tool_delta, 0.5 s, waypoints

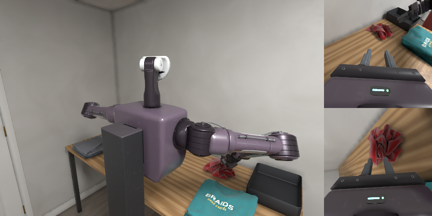R 418 627 1015, 5 66 75, 44 66 -61, 33. L 22 537 1156, 87 50 5, 7 0 -100, 39. Base. Camera 779, 0 24 97, 100 0 0

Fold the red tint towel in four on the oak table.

R440476535489501458495 L500500500 B500500500
